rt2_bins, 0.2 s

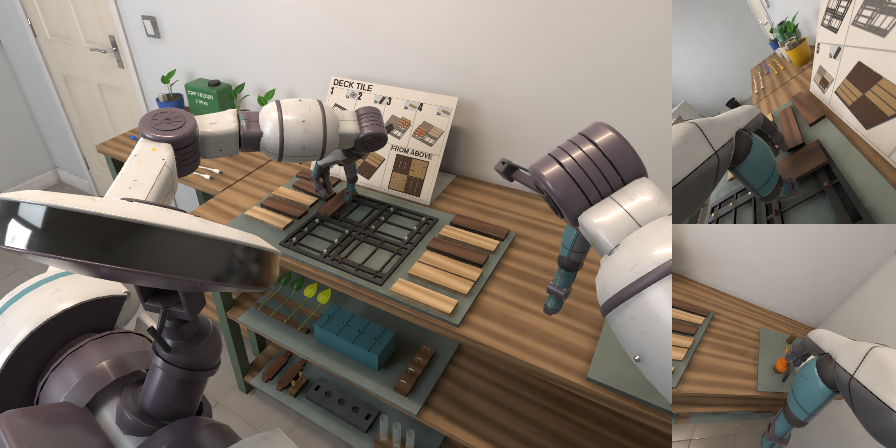R 645 -264 277, 0 0 -100, 97 -26 0, 119, tips 21 -14 152, 30 130 154, 6 130 155. L 845 439 58, 0 1 -100, 16 -99 -1, 49, tips 21 -24 154, 30 -93 155, 6 -93 154. Base. Camera 56 -382 753, 56 59 -57, 70 -72 -6

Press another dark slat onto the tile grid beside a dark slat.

0 128 128 128 128 128 128 0 128 128 128 128 128 128 128 128 128 130 133 136 130 127 117 145 128 128 128 128 128 128 128 128 128 128 128 128
